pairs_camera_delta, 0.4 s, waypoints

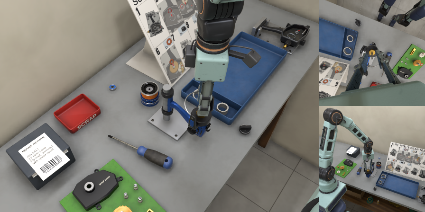R 106 -9 748, 2 62 78, -8 78 -62, 31. Base. Camera 746, -2 -62 -78

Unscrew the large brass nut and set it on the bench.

position x=+1 y=+12 z=+15 rotation rx=+0.3 ry=+2.3 rz=+3.3 | base forward=+0 left=+0 turn_left=+0.0
